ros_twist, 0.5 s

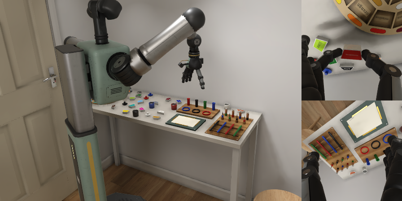R 518 -113 271, 0 0 -100, 0 100 0, 126, tips 0 -75 145, 23 74 147, 0 74 147, -23 74 147. L 370 577 67, 21 -3 -98, -1 100 -4, 35, tips 0 28 145, 23 -82 143, 0 -25 146, -23 -84 142. Base. Camera -399 -1347 797, 43 82 -38, 88 -48 -6

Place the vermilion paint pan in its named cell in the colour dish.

right_twist: {linear: {x: 0.001, y: 0.000, z: 0.000}, angular: {x: 0.00, y: 0.00, z: 0.00}}
right_gripper: {position: 0.126}
right_thumb: {thumb_x: 0.000, thumb_y: 0.000, thumb_z: 0.000}
right_index: {index_x: 0.000, index_y: 0.000, index_z: 0.000}
right_middle: {middle_x: 0.000, middle_y: 0.000, middle_z: 0.000}
right_ring: {ring_x: 0.000, ring_y: 0.000, ring_z: 0.000}
left_twist: {linear: {x: -0.098, y: 0.097, z: -0.038}, angular: {x: 0.01, y: 0.00, z: -0.09}}
left_gripper: {position: 0.020}
left_thumb: {thumb_x: 0.000, thumb_y: 0.000, thumb_z: 0.000}
left_index: {index_x: 0.000, index_y: 0.000, index_z: 0.000}
left_middle: {middle_x: 0.000, middle_y: 0.000, middle_z: 0.000}
left_ring: {ring_x: 0.000, ring_y: -0.001, ring_z: -0.003}
cmd_vel: {linear: {x: 0.000, y: 0.000}, angular: {z: 0.000}}
